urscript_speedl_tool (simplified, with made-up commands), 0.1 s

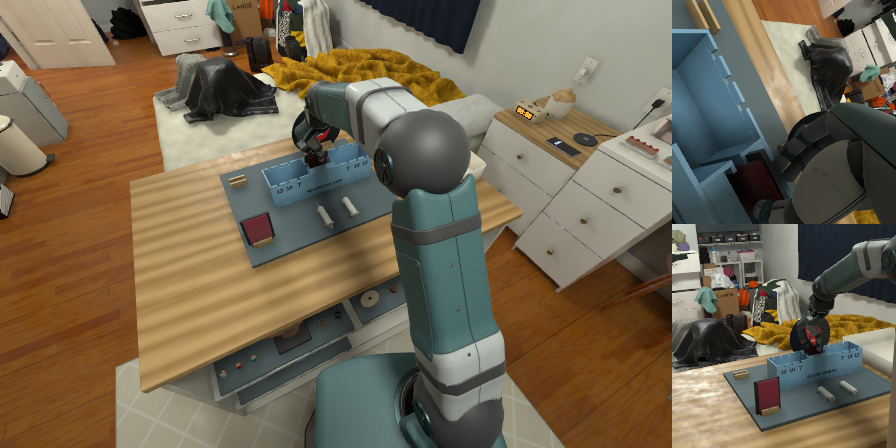R -60 514 667, 24 97 9, -65 9 76, 30, tips 15 22 124, 20 67 124, 4 67 125. Base. Camera 628, 0 78 62, 100 0 0

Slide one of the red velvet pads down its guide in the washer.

speedl(in_tool([0.000, 0.000, 0.000, 0.00, 0.00, 0.00]), a=5)
rq_move(170)
set_thumb([0.000, 0.000, 0.000])
set_index([0.000, 0.000, 0.000])
set_middle([0.000, 0.000, 0.000])
set_base([0.000, 0.000, 0.00])
